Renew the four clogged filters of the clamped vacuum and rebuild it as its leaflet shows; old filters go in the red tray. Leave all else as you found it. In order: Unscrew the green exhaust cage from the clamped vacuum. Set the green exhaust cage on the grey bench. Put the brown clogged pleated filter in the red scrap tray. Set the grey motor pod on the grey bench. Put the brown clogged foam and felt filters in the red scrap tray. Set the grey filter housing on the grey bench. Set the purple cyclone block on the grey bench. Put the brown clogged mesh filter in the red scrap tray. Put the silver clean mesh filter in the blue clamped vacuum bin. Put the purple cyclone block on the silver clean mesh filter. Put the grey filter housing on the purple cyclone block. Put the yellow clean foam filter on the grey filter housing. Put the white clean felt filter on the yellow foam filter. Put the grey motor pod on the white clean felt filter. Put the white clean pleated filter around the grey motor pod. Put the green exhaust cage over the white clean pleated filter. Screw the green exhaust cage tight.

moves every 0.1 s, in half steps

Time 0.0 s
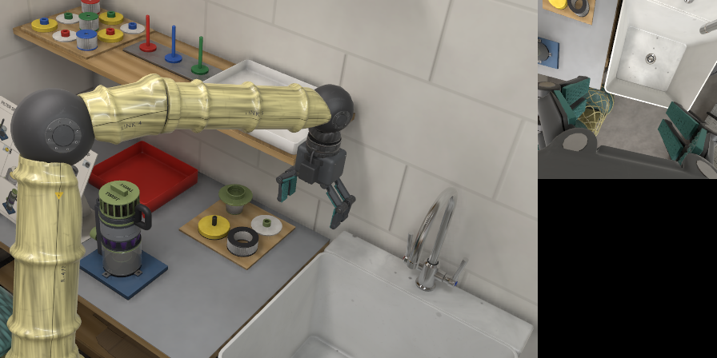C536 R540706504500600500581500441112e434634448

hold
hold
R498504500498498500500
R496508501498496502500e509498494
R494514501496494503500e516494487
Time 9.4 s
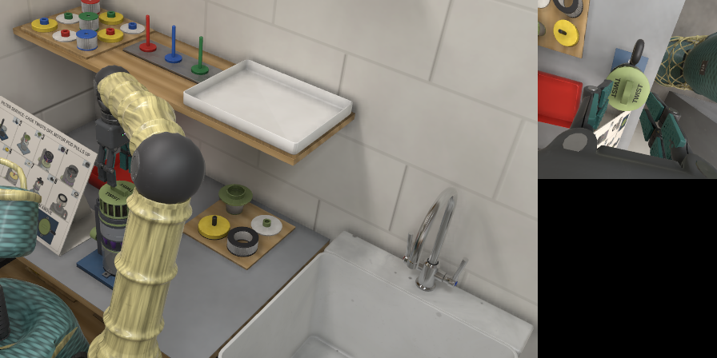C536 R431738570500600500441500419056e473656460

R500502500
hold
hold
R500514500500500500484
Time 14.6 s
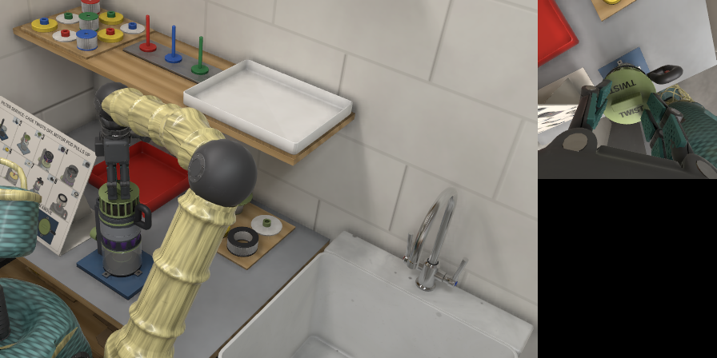C536 R431749570500600499508499400060e495665472

R500500500502602500500e418464461
R502500500502602498500e412466463
R500500500502594498500
R498500500502558498500
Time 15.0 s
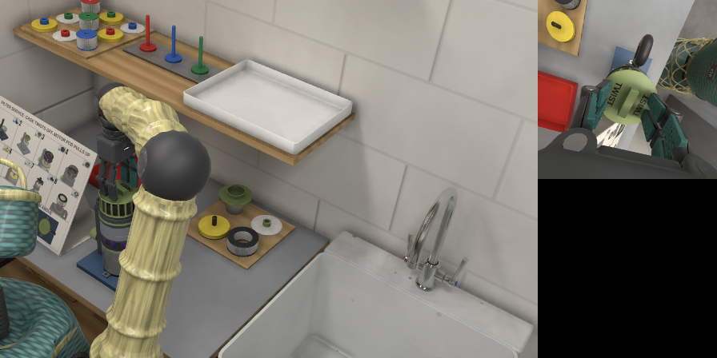C536 R431749570500600500441500420060e476657463

R500500500500518500500
hold
R502500500500500500460
R496498498500500500460
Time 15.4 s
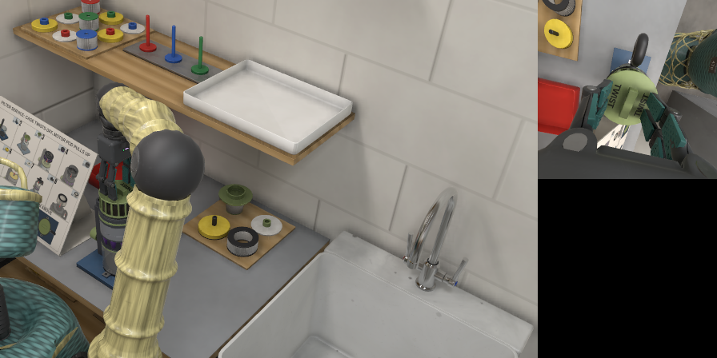C536 R431749570500600500438500422058e473657462

R498500498500498500460
R502502500500498500467
R500500500
hold
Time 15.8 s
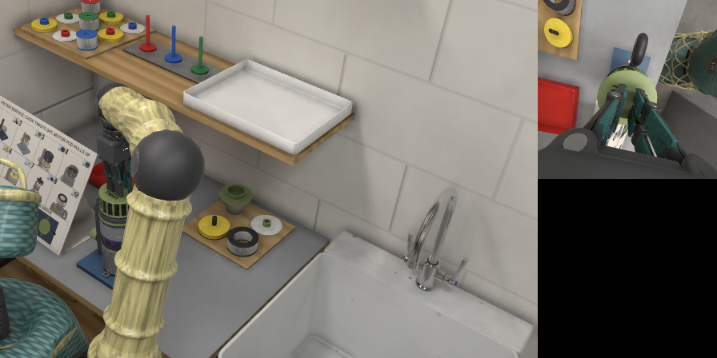C536 R431749570500600500438500421013e473657462

R498500500500494500500e512504505
R498500500500458500500e547514517
R498500500500418500500
R500500500498402502500e592534538
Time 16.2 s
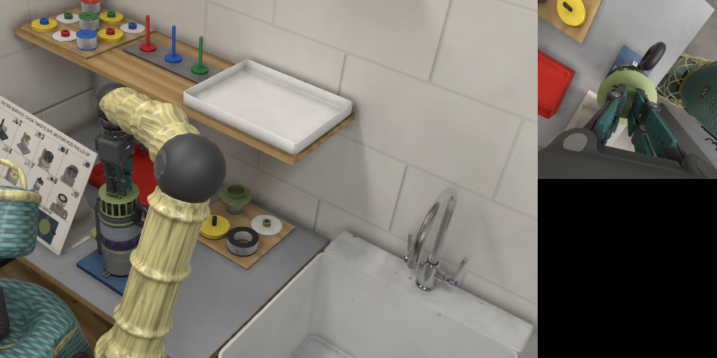C536 R431749570500600500475500403013e482659465

R498500500498398500500e593540544
R498500500498398500500
R498500500498398500500e577544547
R496500500498400500500
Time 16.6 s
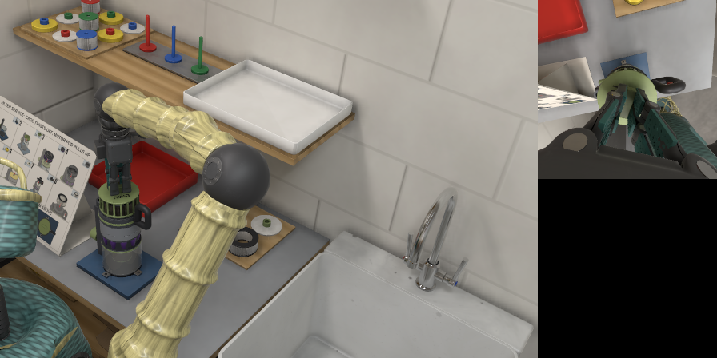C536 R431749570501600501551501414013e501668474

R498502500496400502500e565550546
R498500500496400502500e563554548
R496500500498400500500e557554548
R496500500498400500500
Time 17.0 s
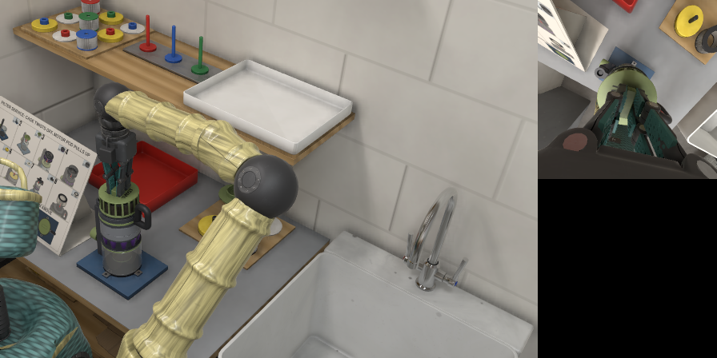C536 R431748570500600501594500465013e514679484

R498500500496400500500e543552545
R496498500496398500500
R498498500496400500500e535550544
R496498498496400500500
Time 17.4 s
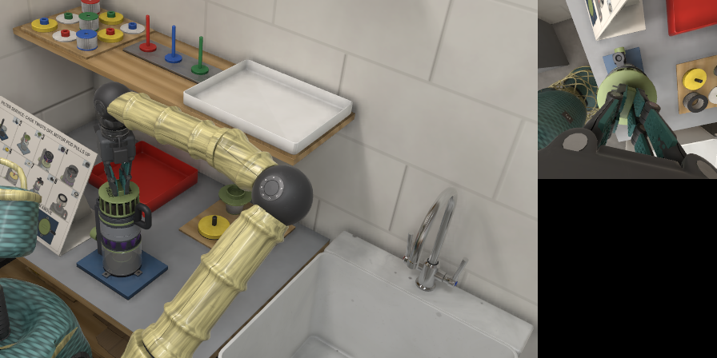C536 R431748570500600501587499549013e523690493

R498498498496404500500e527550542
R498498498496430500500
R498498500496456500500
R498496500498470498500
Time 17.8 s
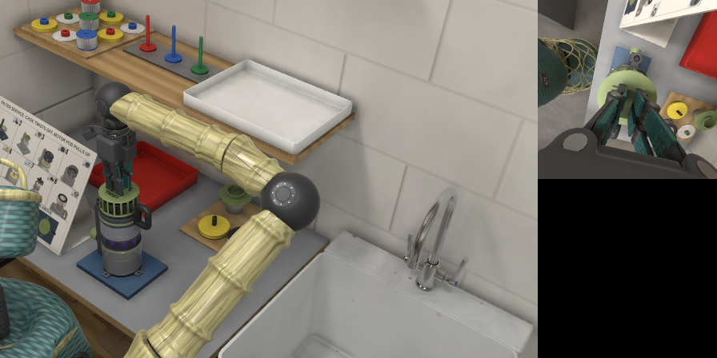C536 R431748570500600500555500584013e528698499

R498496500498478498500
R498498500500488500500
hold
R500498498500500500500
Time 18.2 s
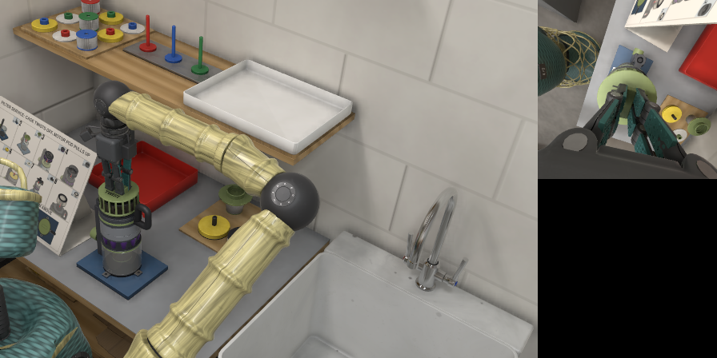C536 R431747570500600500548500588013e528699500

hold
R500498500
R500484500e498500502
R498464500e494494500
R498444500e488484493
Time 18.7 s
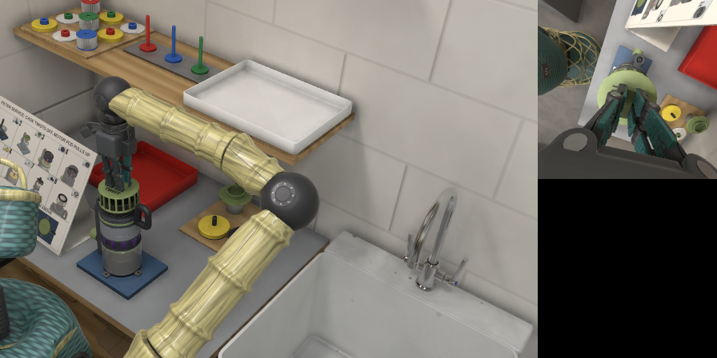C536 R431744570500600500548500588013e528699500

R498432494e487480487
R498450464500496500500e502484474
R498476430500492500500e518488461
R502494408500492500500e529494452
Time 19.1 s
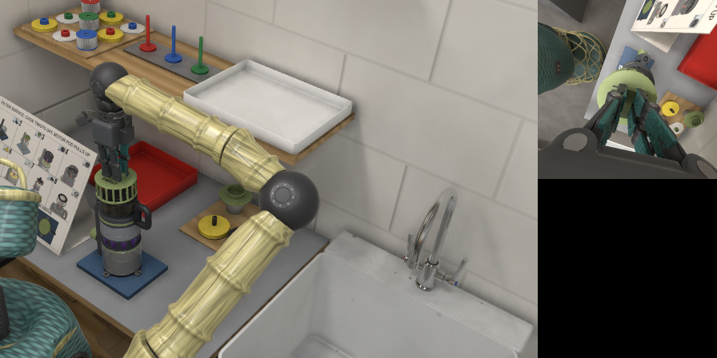C536 R431734564500600500546500589013e528695494

R504510404498492500500e535502452
R511532415498490500500e541514458
R518552429498490500500e544524467
R525574447498490500500e545534479
